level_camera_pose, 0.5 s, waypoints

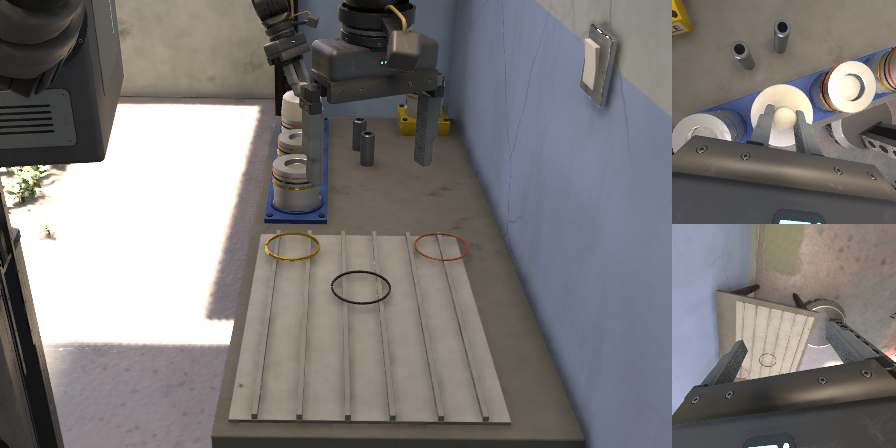R 40 291 672, 0 100 0, -90 0 -43, 110. L -70 541 1674, 36 91 -22, -51 0 -86, 28. Base. Camera 700, 1 47 88, 100 -2 0
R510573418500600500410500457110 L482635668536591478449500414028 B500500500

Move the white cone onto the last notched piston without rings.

L483628688541591487470500405014
